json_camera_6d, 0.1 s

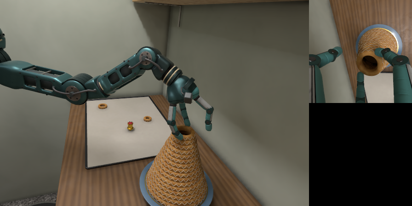R 110 75 572, 28 92 27, -86 12 50, 79, tips 0 -54 152, 39 23 156, -39 22 156. Base. Camera 583, 7 -90 -43
{"arm": {"position": [0.110, 0.075, 0.572], "rotation": [-0.429, 0.367, -0.825, -0.859, 0.115, 0.499], "gripper": 0.079, "thumb": [0.000, -0.054, 0.152], "index": [0.039, 0.023, 0.156], "middle": [-0.039, 0.022, 0.156]}, "base": [0.000, 0.000, 0.000]}

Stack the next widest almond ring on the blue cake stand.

{"arm": {"position": [0.111, 0.075, 0.572], "rotation": [-0.429, 0.367, -0.825, -0.859, 0.115, 0.499], "gripper": 0.081, "thumb": [0.000, -0.055, 0.152], "index": [0.041, 0.023, 0.156], "middle": [-0.040, 0.023, 0.156]}, "base": [0.000, 0.000, 0.000]}
